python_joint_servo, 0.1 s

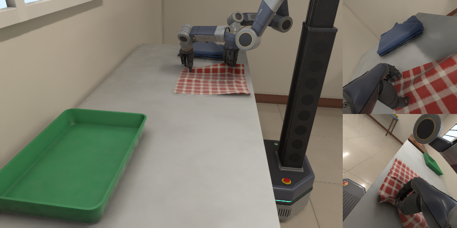R joints -39 -16 11 109 38 -72 -62, 256 1 55, 0 7 -100, 7 100 6, 0, tips 16 42 122, 20 57 125, 4 57 125, -13 51 122, -27 53 109. L joints -4 30 -21 56 47 -72 -70, 479 -20 17, -6 -2 -100, -9 100 -1, 57, tips 15 -11 125, 21 -83 126, 4 -83 125, -13 -83 121, -27 -85 109. Torso joints 660. Base. Camera 341 1494 531, 14 -87 -47, -99 -16 0
right.servo_j([-0.673, -0.274, 0.186, 1.899, 0.669, -1.265, -1.087])
right.gripper.move(0.000)
right.move_thumb(0.016, 0.042, 0.122)
right.move_index(0.020, 0.057, 0.125)
right.move_middle(0.004, 0.057, 0.125)
right.move_ring(-0.013, 0.051, 0.122)
right.move_little(-0.027, 0.053, 0.109)
left.servo_j([-0.061, 0.523, -0.368, 0.983, 0.818, -1.264, -1.226])
left.gripper.move(0.057)
left.move_thumb(0.015, -0.011, 0.125)
left.move_index(0.021, -0.083, 0.126)
left.move_middle(0.004, -0.083, 0.125)
left.move_ring(-0.013, -0.083, 0.121)
left.move_little(-0.027, -0.085, 0.109)
torso.move(0.660)
base.move(0.000, 0.000, 0.000)

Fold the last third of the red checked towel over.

right.move_thumb(0.017, 0.059, 0.115)
right.move_index(0.020, 0.043, 0.120)
right.move_middle(0.005, 0.051, 0.123)
right.move_ring(-0.013, 0.051, 0.121)
right.move_little(-0.027, 0.052, 0.109)
left.servo_j([-0.064, 0.523, -0.366, 0.970, 0.821, -1.252, -1.235])
left.move_index(0.021, -0.083, 0.125)
left.move_middle(0.004, -0.082, 0.125)
left.move_little(-0.027, -0.086, 0.109)
